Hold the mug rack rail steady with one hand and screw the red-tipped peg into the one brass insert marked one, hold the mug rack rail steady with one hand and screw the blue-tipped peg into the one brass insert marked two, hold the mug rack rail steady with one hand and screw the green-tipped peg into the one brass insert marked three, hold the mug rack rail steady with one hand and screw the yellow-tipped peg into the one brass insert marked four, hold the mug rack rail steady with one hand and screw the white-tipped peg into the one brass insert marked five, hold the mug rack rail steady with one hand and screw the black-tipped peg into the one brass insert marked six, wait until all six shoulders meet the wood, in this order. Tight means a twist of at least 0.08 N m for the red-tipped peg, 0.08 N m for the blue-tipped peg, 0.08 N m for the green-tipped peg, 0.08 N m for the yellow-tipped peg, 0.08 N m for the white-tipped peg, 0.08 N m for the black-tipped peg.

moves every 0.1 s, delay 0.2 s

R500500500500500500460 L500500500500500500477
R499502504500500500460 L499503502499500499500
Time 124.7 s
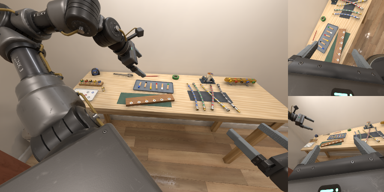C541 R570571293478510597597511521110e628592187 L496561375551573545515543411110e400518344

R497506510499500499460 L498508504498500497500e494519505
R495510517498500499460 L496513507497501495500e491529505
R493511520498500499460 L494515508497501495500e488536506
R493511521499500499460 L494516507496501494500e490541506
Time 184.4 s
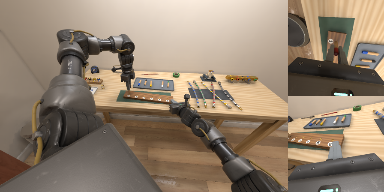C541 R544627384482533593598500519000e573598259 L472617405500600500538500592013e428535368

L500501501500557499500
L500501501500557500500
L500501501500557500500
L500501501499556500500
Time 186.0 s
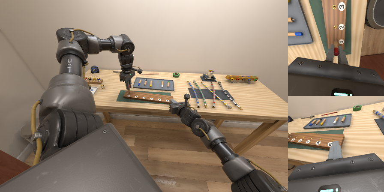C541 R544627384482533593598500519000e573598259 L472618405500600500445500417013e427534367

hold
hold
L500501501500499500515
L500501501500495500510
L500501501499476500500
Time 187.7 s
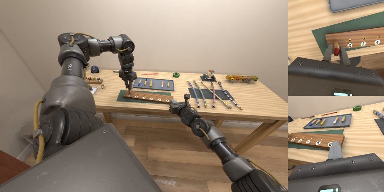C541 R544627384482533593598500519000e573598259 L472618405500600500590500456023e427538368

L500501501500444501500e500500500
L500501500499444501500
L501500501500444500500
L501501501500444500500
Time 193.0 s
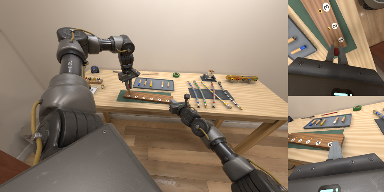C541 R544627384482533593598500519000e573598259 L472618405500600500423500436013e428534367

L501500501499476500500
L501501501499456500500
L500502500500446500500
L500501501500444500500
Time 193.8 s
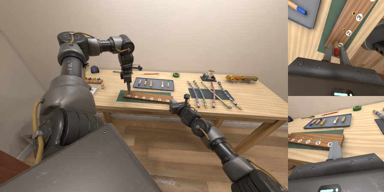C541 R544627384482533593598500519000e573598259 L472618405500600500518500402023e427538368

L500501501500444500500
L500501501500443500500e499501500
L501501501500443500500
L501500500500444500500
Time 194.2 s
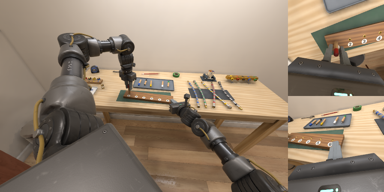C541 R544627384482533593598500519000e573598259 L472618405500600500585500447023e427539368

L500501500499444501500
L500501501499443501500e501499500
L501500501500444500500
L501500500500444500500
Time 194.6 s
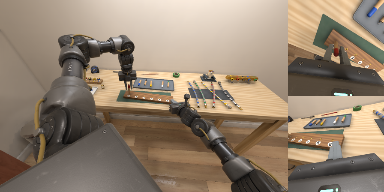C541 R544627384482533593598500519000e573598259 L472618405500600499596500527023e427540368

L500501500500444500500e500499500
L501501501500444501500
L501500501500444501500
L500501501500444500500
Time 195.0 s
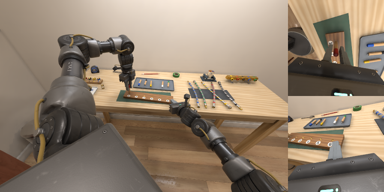C541 R544627384482533593598500519000e573598259 L472618405500600500546500589023e426540368

L500501501500444500500
L500501501499444500500
L501501501500444500500
L501501500500443500500
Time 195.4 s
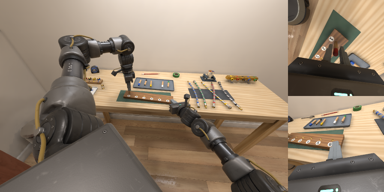C541 R544627384482533593598500519000e573598259 L472618405500600500465500594023e427541368

L500500500500444500500
L500500501500444500500
L501501501500444500500
L501501501499447500486
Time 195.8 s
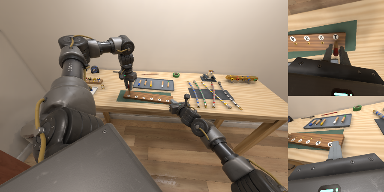C541 R544627384482533593598500519000e573598259 L472618405500600500407500537023e426541368

L500501500499467500500
L500501500500491500500e500495499
L500500501500520500500
L501500501500544500500
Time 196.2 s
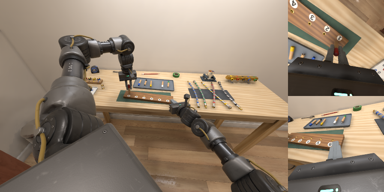C541 R544627384482533593598500519000e573598259 L472619405500600499402500478013e427541368

L501501501500555500500
L500500501500556500495
L500500501500556500500e500495499
L500500501500557500500
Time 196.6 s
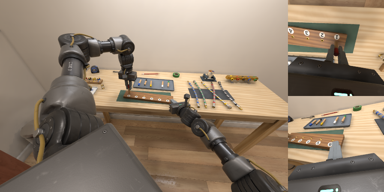C541 R544627384482533593598500519000e573598259 L472618405500600499408500539013e427539368

L500500501500556499500
L500501500500556499500e499497499
L500500500500557500500
L500500501500557500500
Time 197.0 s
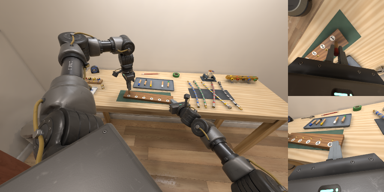C541 R544627384482533593598500519000e573598259 L472619405500600499467500594013e427538368

L500500501500556499500e500495499
L500500501500556499500
L500500501500556500500
L500500501500557500500
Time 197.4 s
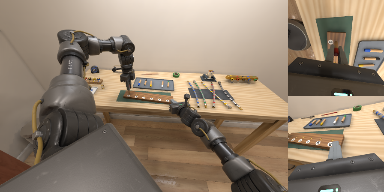C541 R544627384482533593598500519000e573598259 L472619405500600500547500588013e427536368

L500500501500557500500
L500500500499556500500
L500500500499557500500e499503500
L500500500500556500500
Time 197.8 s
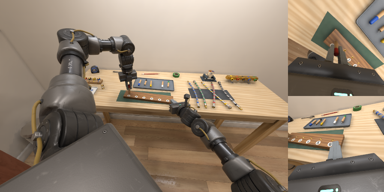C541 R544627384482533593598500519000e573598259 L472619405500600500597500524013e428535368

L500501501499557499500
L500500501499557500500
L501500501500556500500
L501501500500556500500
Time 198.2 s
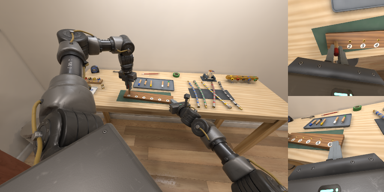C541 R544627384482533593598500519000e573598259 L472618405500600500583500444013e427536368

L501500500500557500500
L501500500499557500500
L501501501499557500500e500503501
L501501500500556499500
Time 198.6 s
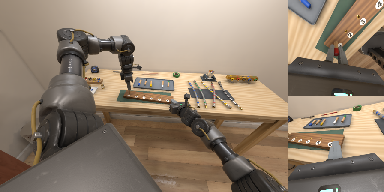C541 R544627384482533593598500519000e573598259 L472618405500600500514500401013e428535367

L501501500500556500500
L501500500499552500500
L501500500499534500500
hold
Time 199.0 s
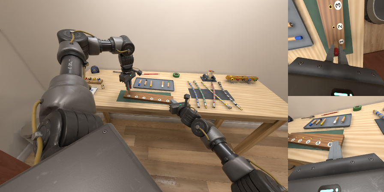C541 R544628384482533593598500519000e573598259 L472619405500600500437500422013e428536368

hold
hold
L501500501500499500515
L501500501500495500510
L501500501500476500500
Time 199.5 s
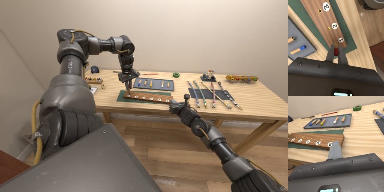C541 R544628384482533593598500519000e573598259 L472619405500600500423500436013e428535368

L501501500499456500500
L500502500499446500500
L500501501500444500500
L500501501500444501500e500501500
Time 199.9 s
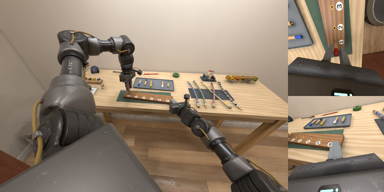C541 R544628384482533593598500519000e573598259 L472619405500600499457499410023e427536368

L500500501500443500500
L501500501500443500500
L500501500500443500500
L500501500500444501500
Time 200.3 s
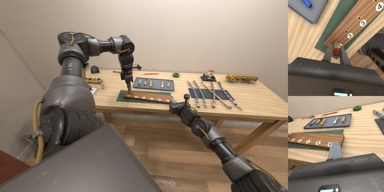C541 R544627384482533593598500519000e573598259 L472618405500600500538500407023e427538368

L501501501500445500500e500500500
L501501501500445500500
L501500501500443500500
L500501501499443500500
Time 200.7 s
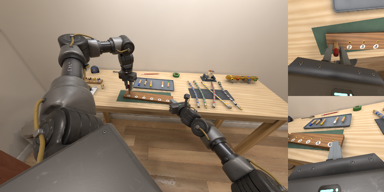C541 R544627384482533593598500519000e573598259 L472619405500600500590500456023e427539368

L500501501499444500500
L500501500500444501500
L501500500500444501500
L501500500500444500500
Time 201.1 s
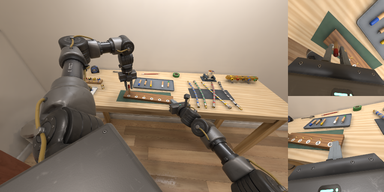C541 R544627384482533593598500519000e573598259 L472619405501600500589500546023e426541368

L500501501500444500500
L500501501500444500500
L500501501499443500500
L500501501499443500500
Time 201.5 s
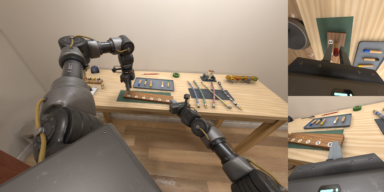C541 R544627384482533593598500519000e573598259 L472619405500600500526500596023e426541368

L500501501500444501500
L501500500500444501500
L501500500500444500500
L501501501500444500500
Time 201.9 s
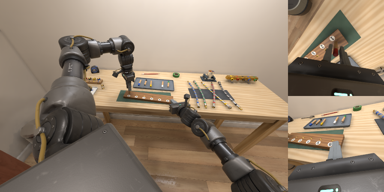C541 R544627384482533593598500519000e573598259 L472619405500600500455500590023e427541368

L500501501500444500500
L500501501500444500500
L500500500500448500493
L501500500499466500500
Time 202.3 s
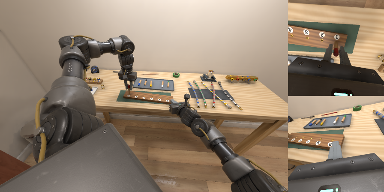C541 R544627384482533593598500519000e573598259 L472619405500600500402500517023e427541368

L501501501499490500500
L501501501500520500500e500496499
L500501501500542500494
L500500501500552500500
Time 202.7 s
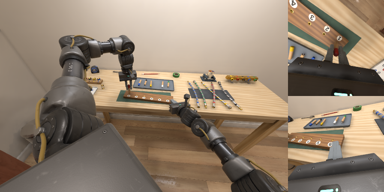C541 R544627384482533593598500519000e573598259 L472619405500600499402500482016e427541369

L500500501500554500495e499496499
L500500500500554500500
L500500500500554500495
L500500501500554500500e502496500
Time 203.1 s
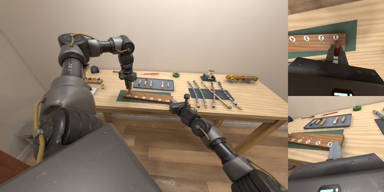C541 R544627384482533593598500519000e573598259 L472619405500600500416500555013e427539368

L501500501500554500500
L500500501500553500500
L500500500500554499500e500496499
L500500501500554500500
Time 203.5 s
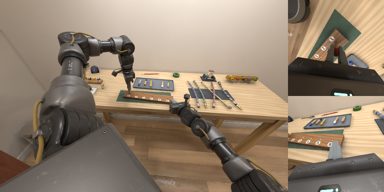C541 R544627384482533593598500519000e573598259 L472619405500600500481500598013e427538368

L500500501500555500500
L500500501499554500500
L500500500500554500500
L500500500500554500500
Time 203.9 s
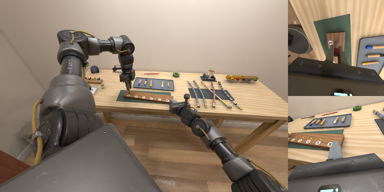C541 R544627384482533593598500519000e573597259 L472619405500600500557500582013e427536368

L500500501499554500500
L500500501500555500500
L500500500500554500500
L500500500499553500500
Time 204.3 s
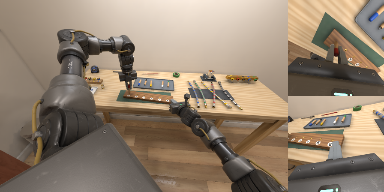C541 R544627384482533593598500519000e573598259 L472619405500600500596500527013e428536368

L501500501499554500500
L501500501500554500500
L501500500500554500500
L501500500499554500500e499505501
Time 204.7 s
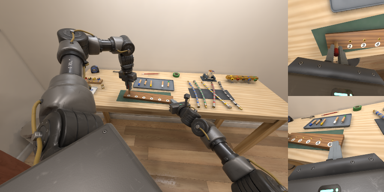C541 R544627384482533593598500519000e573598259 L472619406500600500581500441013e428535368

L501500500499554500500
L501501500499555499500
L501500500500554499504
L500500500500555500500
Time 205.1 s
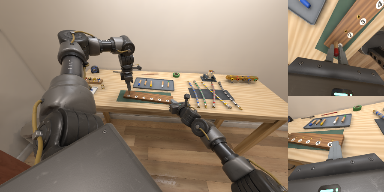C541 R544627384482533593598500519000e573598259 L472619405500600500515500401014e428536368

L500500500499551500500
L501500501499533500500
hold
L500500500500502500500
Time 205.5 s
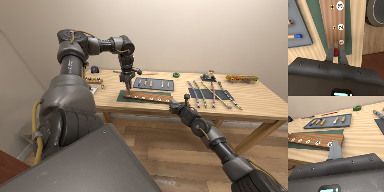C541 R544627384482533593598500519000e573598259 L472619405500600500444500417014e427536368

hold
hold
hold
L500500501500500500518
hold
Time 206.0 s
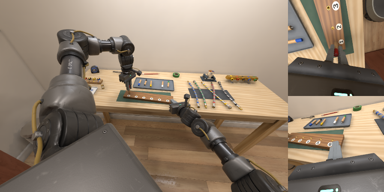C541 R544627384482533593598500519000e573598259 L472619405500600500441500420013e427536368

hold
hold
L501501500500489500500
L501501500500468500500
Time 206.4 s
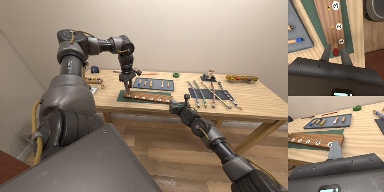C541 R544627384482533593598500519000e573598259 L472619405500600500441500420031e427536368

L500501501500452501500
L500501501499446501500
L501500501499446500500
L501500501500446500500
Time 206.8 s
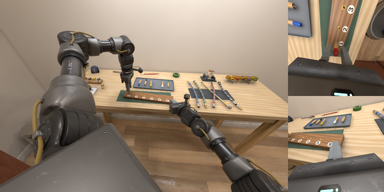C541 R544627384482533593598500519000e573598259 L472619405500600500487500401031e427537368

L500501500500447500500e499501500
L500501500500447500500
L501500501500447500500
L500501501500446501500
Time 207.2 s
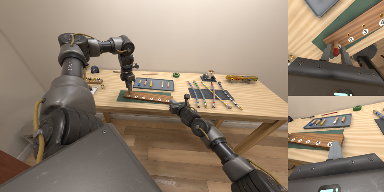C541 R544628384482533593598500519000e573598259 L472619405500600499562499421031e427539368

L501499503500458501500
L502496507500479500500
L504491513501495500500
L505486521503500500500
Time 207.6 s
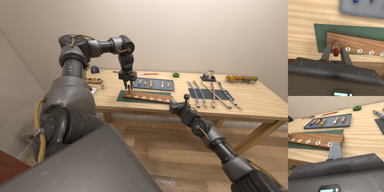C541 R544628384482533593598500519000e573598259 L472618406500600500597500476031e427540368

L508484527506500499500
L511485531511500498500e507490500
L514490532515500497500
L517496533518500496500
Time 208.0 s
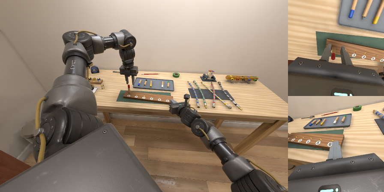C541 R544628384482533593598500519000e573598259 L475613415502600506597500478031e431537369

L518504532519500496500
L520510530519500496500
L519516527518500496500e496519502
L516521523517500496500e494524502
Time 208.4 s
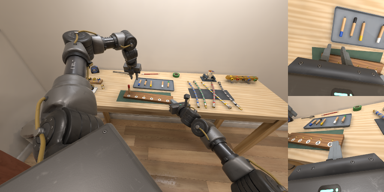C541 R544628384482533593598500519000e573598259 L482612429507595531598500478031e432537369

L511521518514500497500e496520502
L507517512510501498500
L504511506
L502505502502500499500
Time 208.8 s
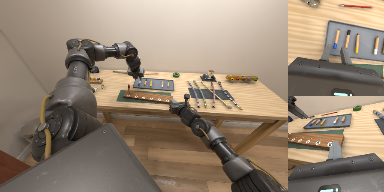C541 R544627384482533593598500519000e573598259 L488619437511586550598501478031e431544370

hold
hold
hold
hold
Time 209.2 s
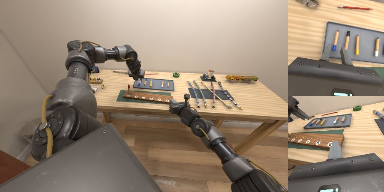C541 R544627384482533593598500519000e573598259 L489621438512584553598500478031e430546370

hold
L501502502
hold
L501502501
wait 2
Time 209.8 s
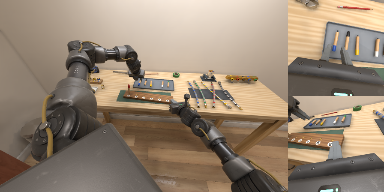C541 R544627384482533593598500519000e573598259 L489621438512584553598500478031e431546371

L501505503
L501511506
L501517509
L501520510e506513503
L501519508e505511502
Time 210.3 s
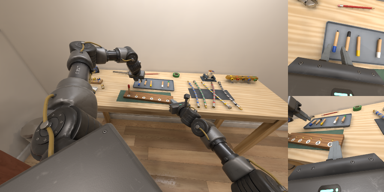C541 R544627384482533593598500519000e573598259 L489624440512584553598500478031e432547371

L500515505e503508501
L501509503e502502500
L501506501e501502500
hold
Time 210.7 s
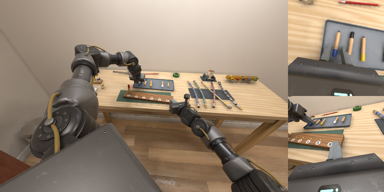C541 R544627384482533593598500519000e573598259 L489630442512584553598500478031e434551372

hold
hold
L500501501500501500493
hold
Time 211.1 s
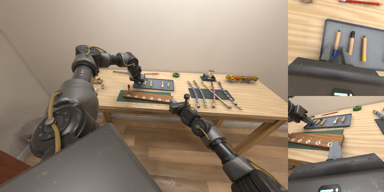C541 R544627384482533593598500519000e573598259 L489632443512584553598500478031e435551372

hold
L500501501500500500493
hold
L500501501500500500493
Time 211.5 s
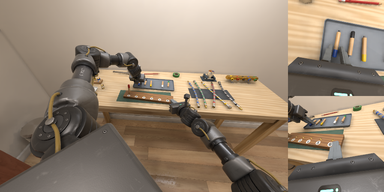C541 R544627384482533593598500519000e573598259 L489632443512584553597500477018e434551372

hold
L501500500500500500495
hold
L501501501500500500495
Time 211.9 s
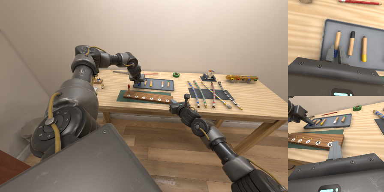C541 R544627384482533593598500519000e573598259 L489632443513584553597500477013e434551372

L500500501499500500504
L500494501
L500486501
L501483500
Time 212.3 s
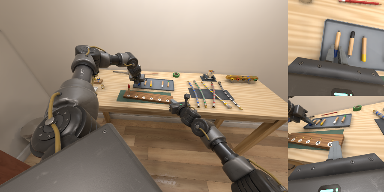C541 R544627384482533593598500519000e573598259 L489631443513584553597500477013e434551372

L501484500
L501491501
hold
hold
